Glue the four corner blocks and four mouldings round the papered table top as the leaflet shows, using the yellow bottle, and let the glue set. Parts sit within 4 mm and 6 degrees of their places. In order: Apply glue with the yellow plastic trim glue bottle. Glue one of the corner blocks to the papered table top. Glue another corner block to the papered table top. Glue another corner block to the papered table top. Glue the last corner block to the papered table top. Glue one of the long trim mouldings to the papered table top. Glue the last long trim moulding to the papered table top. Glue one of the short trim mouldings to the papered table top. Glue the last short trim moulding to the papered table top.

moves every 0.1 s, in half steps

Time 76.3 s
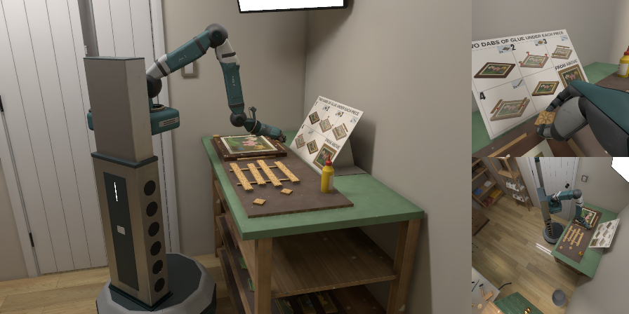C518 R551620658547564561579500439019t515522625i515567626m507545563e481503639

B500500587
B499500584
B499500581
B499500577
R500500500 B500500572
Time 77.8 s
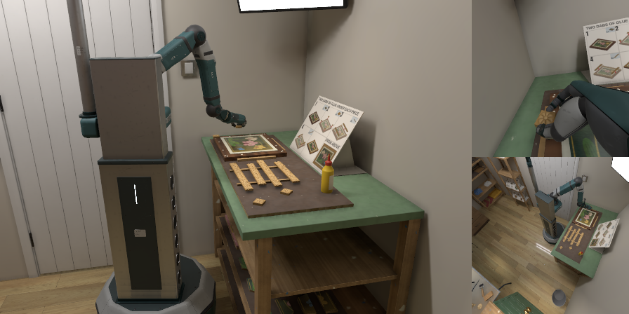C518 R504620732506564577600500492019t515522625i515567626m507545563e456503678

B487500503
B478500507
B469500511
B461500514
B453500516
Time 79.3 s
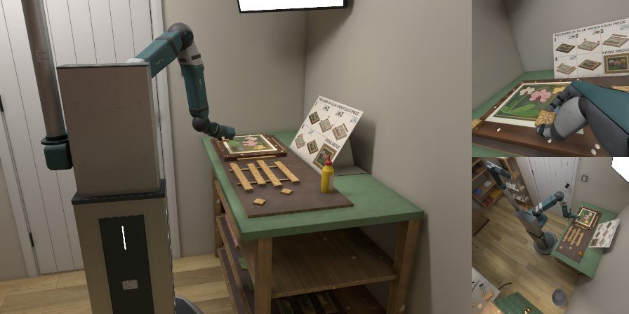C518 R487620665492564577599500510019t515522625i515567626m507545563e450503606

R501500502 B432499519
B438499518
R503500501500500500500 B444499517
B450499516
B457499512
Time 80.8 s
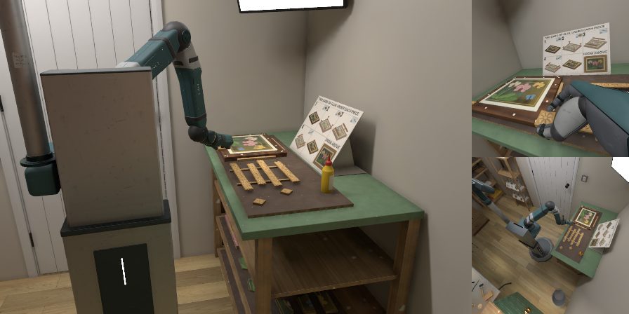C518 R484620632486564576598500518019t515522625i515567626m507545563e452503567

R508504519
R518510538498498501500
R527520556
R529528560498498501500t502510498
R521534541t502511498i501490498
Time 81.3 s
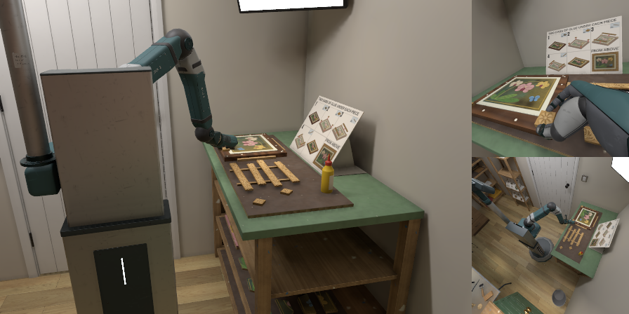C518 R489624643485565575598501520019t516523624i515567626m507545564e453509570

R509534518t502513497i502489497m500500499
R503522503t501514497i502487497
Rt500509498i501492498
Rt500508498
Rm500500501
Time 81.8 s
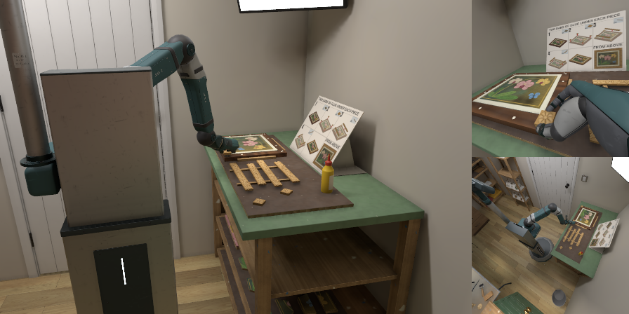C518 R490628644485565575598501520018t516523624i515567626m507545563e454514572

R500500500
R500506500499498498500
R500514500498498496500
R500516500
R500512500
R499508498
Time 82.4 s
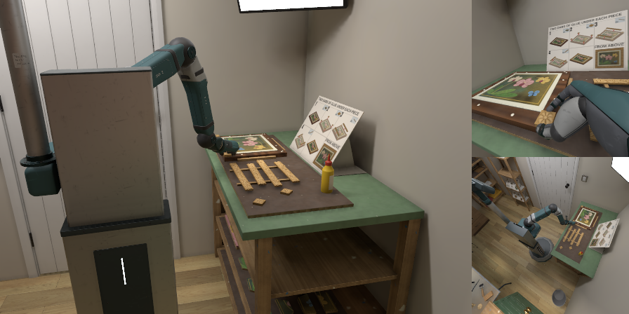C518 R490631644485565574598499521018t516523624i515567626m507545563e455516573

hold
hold
Rt500504499i501496499
Rt500501500i499500500
Rt500498500i500502500
Rt500496500i500504500
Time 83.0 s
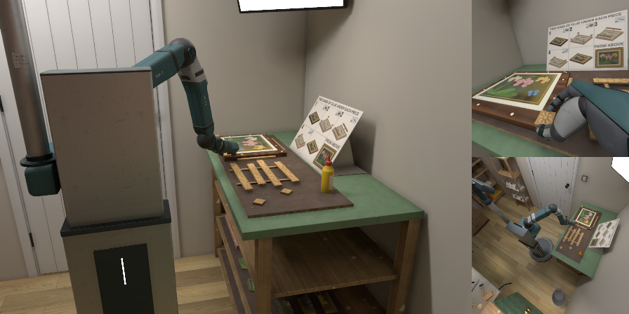C518 R490631644485565574598499521020t516522624i515568626m507545564e455516573

Rt500491500i500512500m500499503
Rt500491500i500513500m500499505
Rt499496500i499513499m500500506
Rt499500500i499509499m499500506
Rm499500505
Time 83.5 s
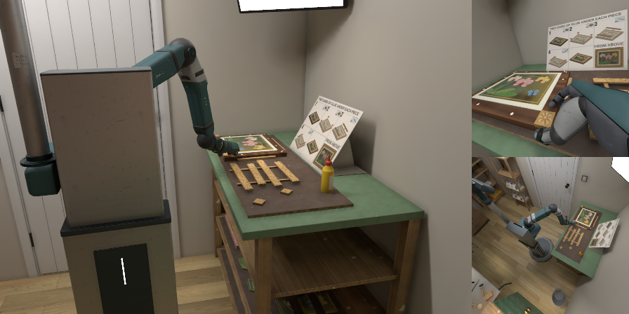C518 R490631644485565574598499521034t515514624i515582625m507544570e455516573

Ri500502500m500499504
R503486497
R509464485497502499500i500499501
R528456458497506499500i500496501m500500501
R552468422496514500500i500495500
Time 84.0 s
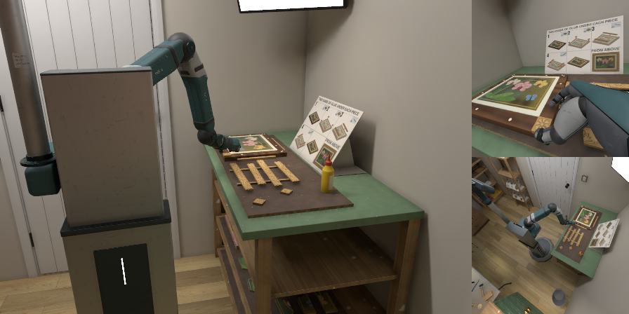C518 R492627642486566574598499520034t515515624i515583625m507543574e455511570

R570484396493520499500i500496500
R576490385491522499500
R576492380491522499500
R574490379491524499500
R570490374491524499500
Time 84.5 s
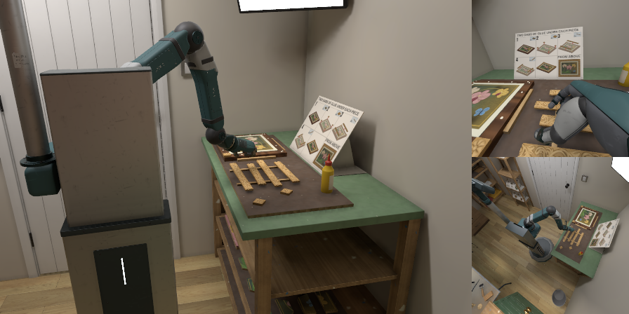C518 R511623612501571570600499500032t515515624i515579625m506544574e464503556

R565490369491524499500
R558490368490524502500
R552490364490526502500
R545490361490526502500
R537490357490526502500
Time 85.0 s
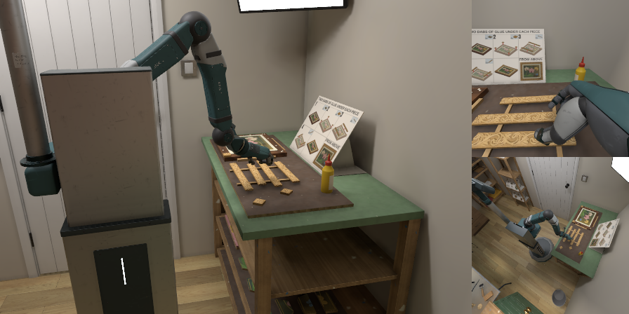C518 R525620579514576563598499479031t515515624i515579625m506544574e471497539

R531490360491526504500
R529490365493526503500
R526492384493522503500
R519494410494516502500
R511496442496510502500
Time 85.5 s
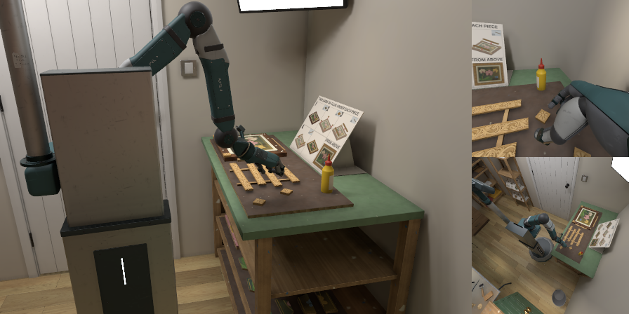C518 R532618549523580555592500460031t515515624i515579625m506544574e473492524

R506498472
R503500490
hold
R501500497500500500500
hold
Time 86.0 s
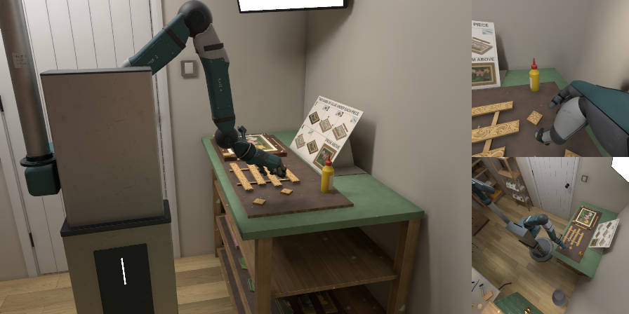C518 R533618545524581554591500458031t515515624i515579625m506544574e473492522

hold
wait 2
B504500495
B515500482
R500500500 B529499463
B542498446
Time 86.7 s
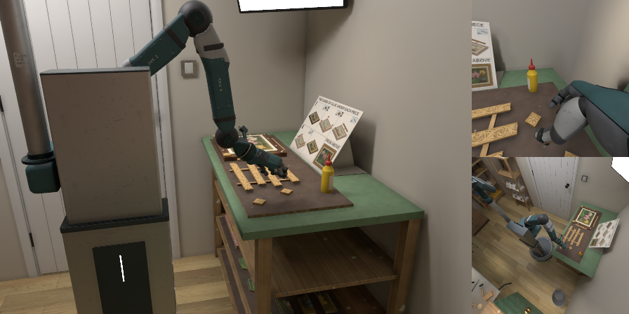C518 R534618545527581553589500454031t515515624i515579625m506544574e473492525

R501500502 B547497438
R501500497500500500500 B547497441
R501500497 B538498452
B525499470
hold
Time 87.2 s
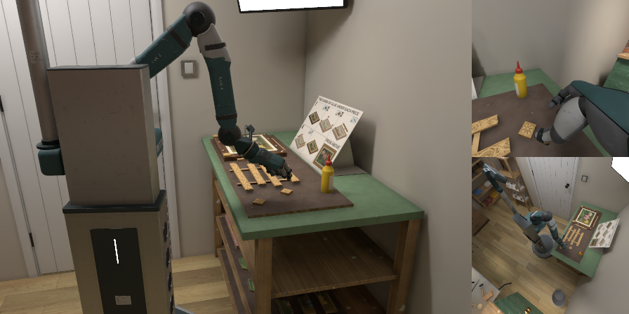C518 R538618543536581546579500438031t515515624i515579625m506544574e475492533

R499500498
hold
hold
hold
hold
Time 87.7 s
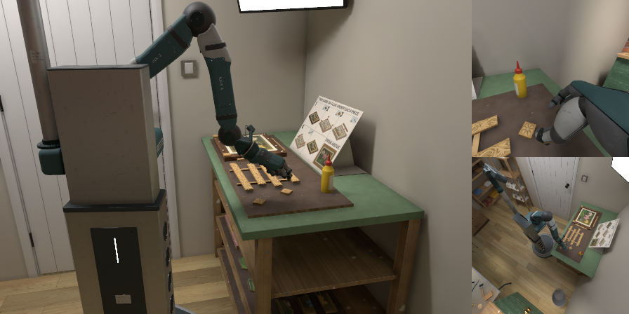C518 R538618543536581546579500438031t515515624i515579625m506544574e475492534

hold
hold
R505516507500498500500t500499500i500501500
R508530514498496501500
R511538515498496501500
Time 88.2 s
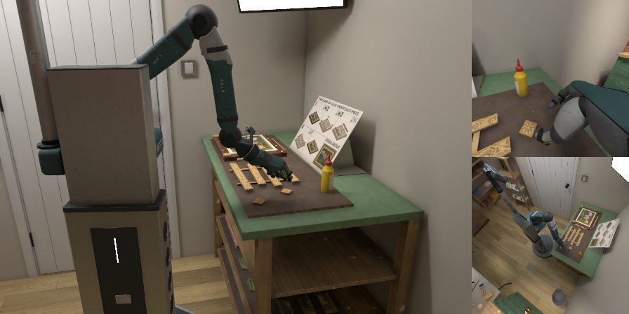C518 R539621544535581547580500439032t515514624i515579625m506544574e477494534

R507532512
R503520507500498500500
hold
hold
hold
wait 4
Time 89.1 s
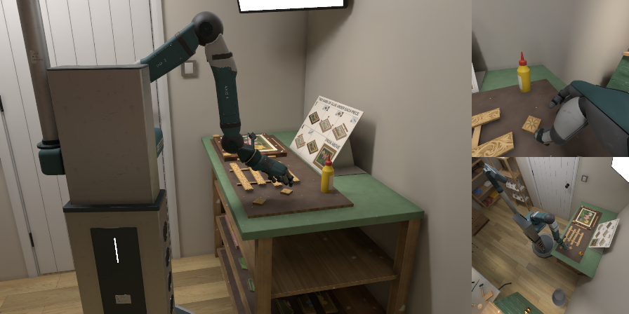C518 R540625546535581547581500441033t515514624i515579625m506544574e480498535

R510514513500498500500
R520528527500494500500
R523540534500494500500
R518542529500494500500
R512536519
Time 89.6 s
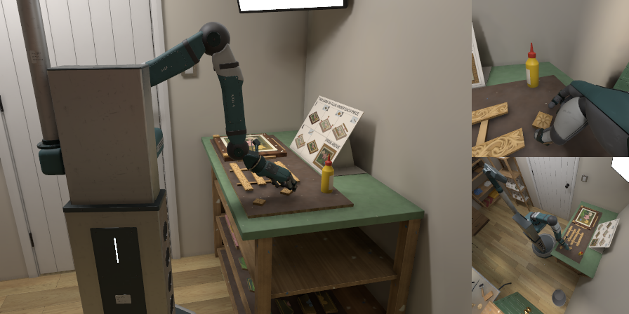C518 R544634552532581548583500444033t515514624i515580625m506544574e485505539

R506528510500498500500
R502516506
hold
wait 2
Rt500505500i500495500
hold
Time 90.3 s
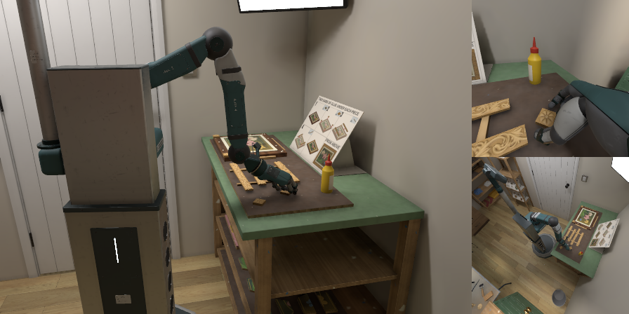C518 R545636553532581549583500445032t515514624i515579625m506544574e487509540

R501498497i500495500
Rt500504500i500495500
R500500500t500504500i500495500
Ri500495500
Rt500504500i500495500
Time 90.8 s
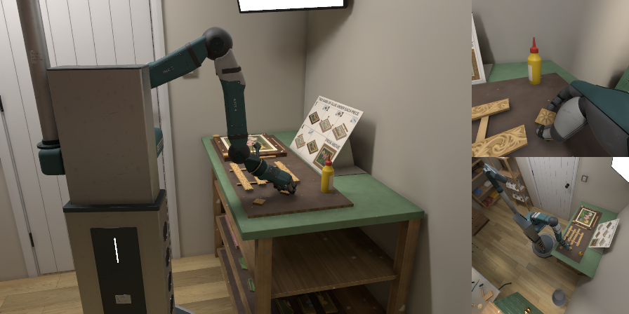C518 R545636553532581549583500445022t516521624i515571625m506544574e487509539

Rt500504500i500495500
Ri500495500
hold
R500500500t500508498i501491497m500500498
Rt501514497i502486496m500500497
Rt501516496i502485495m500500497
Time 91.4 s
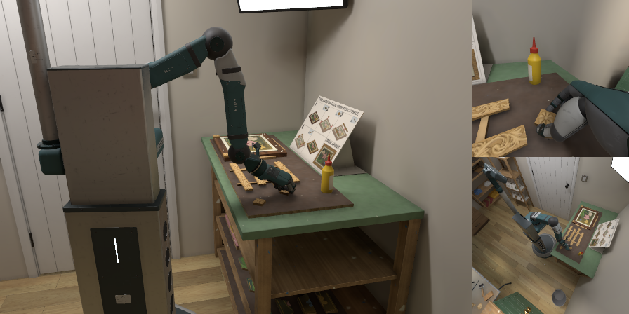C518 R545636553532581549583500445017t516523624i515567625m507544572e487509539

Rt501517496i502485496m500500497
Rt501514497i502487497m500500497
Rt500509498i501492498m500500497
Rt500507499i500493499m500500497
Ri500493499m500500497
Rm500500497
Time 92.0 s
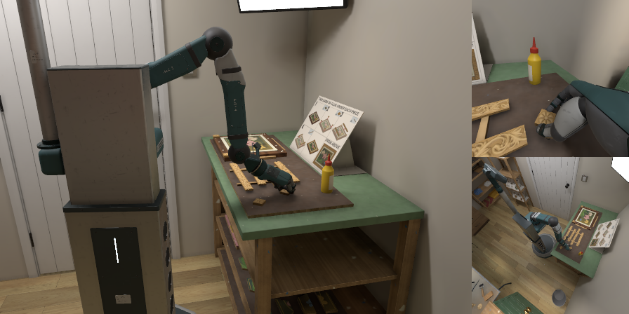C518 R545636553532581549583500445018t515523624i515568626m507544567e487509539

Rm500500497
hold
R502488504
R503466512500498500500
R510454539500492500500
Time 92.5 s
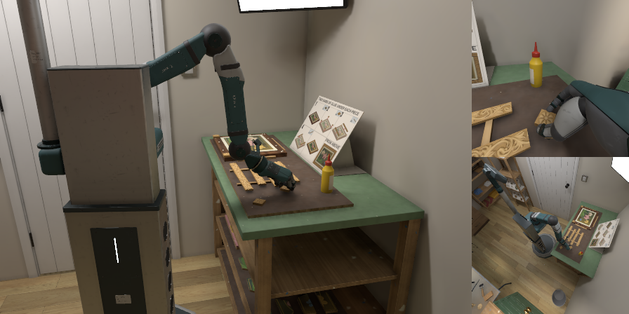C518 R545632554532581549584500446018t515523624i515568626m507544564e485506540

R517460579500484500500
R526470610500478500500
R529476624500476500500i502492498m500501499
R529476629500476500500t501510498i502490497
R526476632500476500500t501512498i502489497
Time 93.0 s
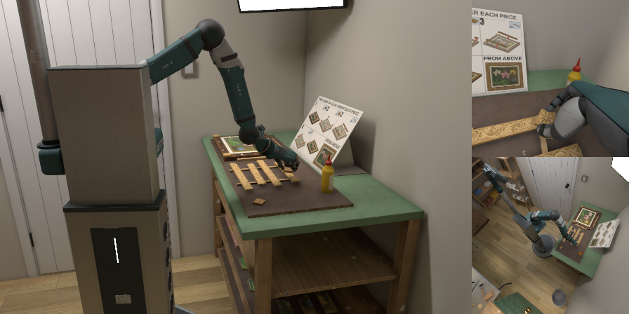C518 R551625583521581554593500463018t515523624i515567625m507545564e481502552

R520476632500478500500t501513497i502488497
R513478633502478499500t501515496i502486496m500500499
R507478633502478499500t501516496i502485496
R501478634500478500500
R494478632500478500500
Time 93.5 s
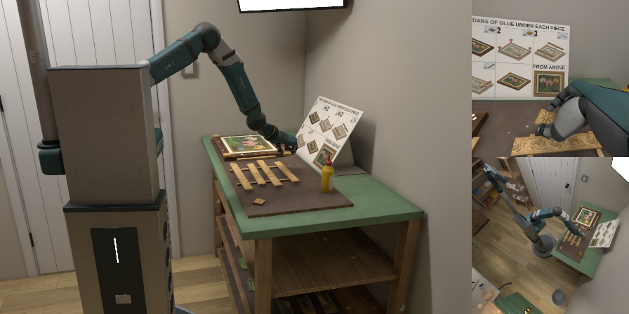C518 R554619616510582557598500482017t515524624i516567625m507545563e477504566

R487478631502480499500
R483478632502480499500
R481478633500480500500
R479480628500480500500
R480480621502482499500
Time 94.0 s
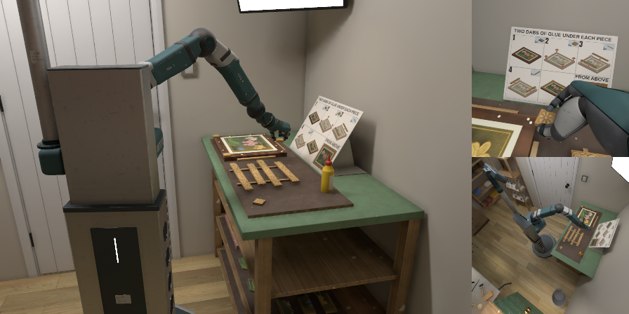C518 R549614649500581558600500499017t515524624i516567625m507545563e472508578

R483484600502486499500
R486488577502490499500
R491492547500494500500
R496496521t502513497i501487496
Rt502508498i501492498
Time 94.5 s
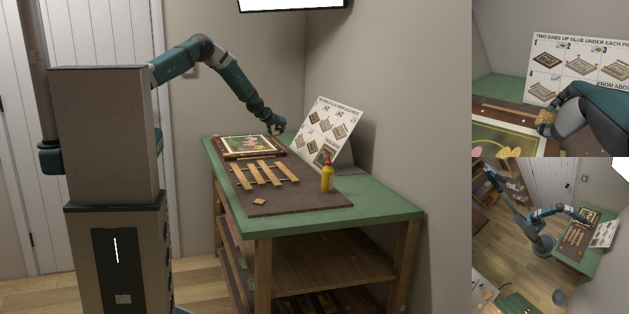C518 R547612663496581558600500506017t516524624i515567625m507545563e470513584

Rt501507499i500493499
Ri501493499
Rm500500501 B504500500
B514500500
B529500502
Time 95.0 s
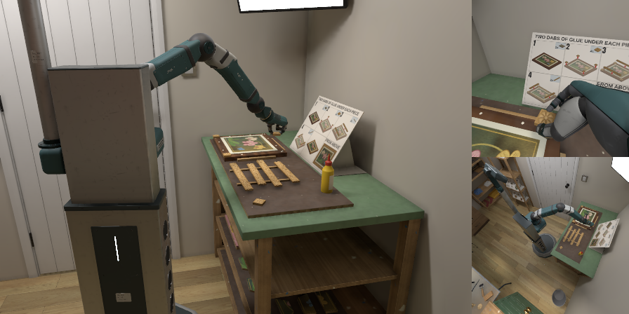C518 R548611663497581558600500505018t516523624i515568626m507545563e471513586

R500502504500500500500 B544500505
B555501508
B561501507
B561501506
B557501504
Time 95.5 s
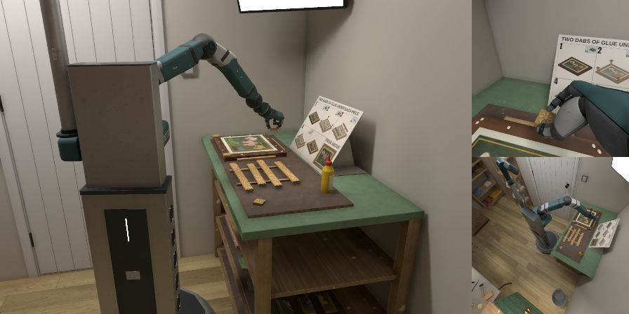C518 R547612694497581558600500505018t516523624i515568626m507545563e470513613

B548501503
B535501502
B519501502
hold
hold
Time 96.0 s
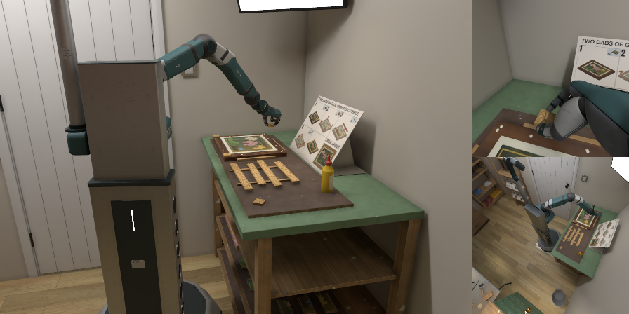C518 R546612708496581558600500506018t516523624i515568626m507545563e470513629

hold
hold
hold
hold
hold
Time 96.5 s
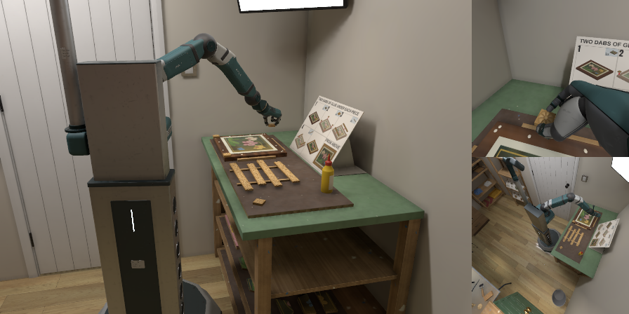C518 R546612707497581558600500506018t516523624i515568626m507545563e470513629

hold
hold
R495508526500496500500t499507499 B500500500
R488518555500492500500
R480530588499488498500
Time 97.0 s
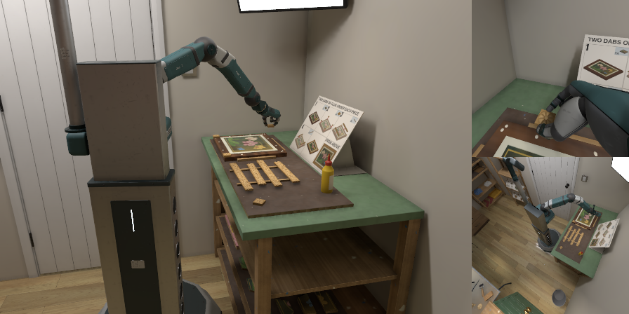C518 R545614714495581558600500509018t515523624i515568626m507545563e470516631

R476534609499484498500
R473540615499484498500t501509498i502491497
R477542607499486498500t501511498i502489497
R482546572500490500500t501512497i502488497m500500499
R491544536t501514497i501487497
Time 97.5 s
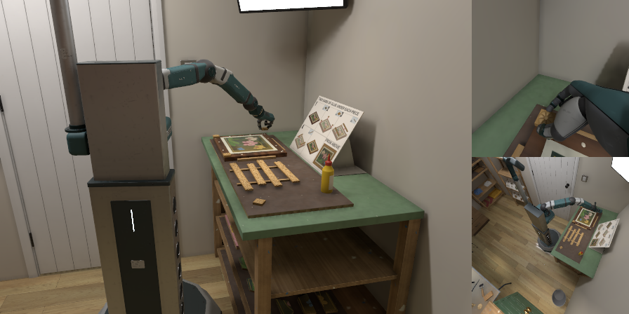C518 R539624737488582556598500520018t515523624i516567625m507545563e468538642

R498528512t502516496i502485496
R499510503t501510498i501490497
Rt501507499i501493499
hold
R500500500m500500501
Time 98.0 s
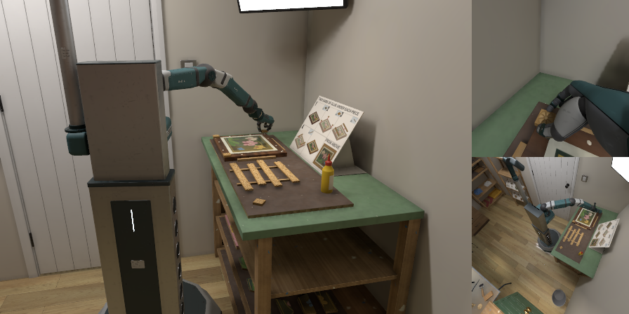C518 R539628738488582556598500521018t515523624i515568626m507545563e467543642

R500506500503502501500i501492498
R500514500
R500516500503502501500
R500514500501502502500
R500508500501502502500
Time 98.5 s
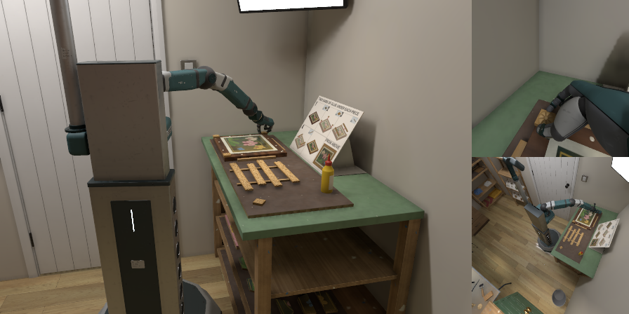C518 R539631739488581558598501519018t515523625i515567625m507545563e468545642

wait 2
Rt500504499i500496499
Rt500501500i500500501
Rt500498500i500502500
Rt500496500i500504500
Rt500491500i500510499m500499503
Rt500491500i500510500m500499506
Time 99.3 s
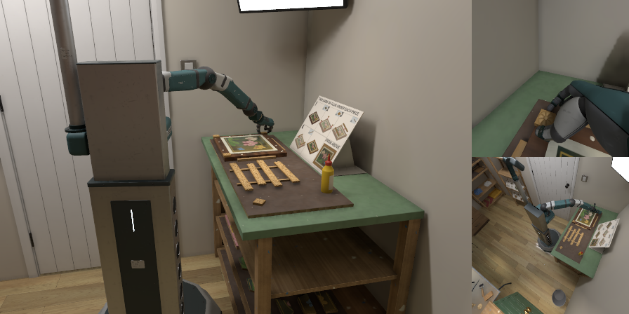C518 R539631739488581558598501519027t515517625i515574625m507544565e468545642

Rt500494500i500507500m500499507
Rt500498500i500502500m500500506
Rt500502500m500500505
hold
R501488493
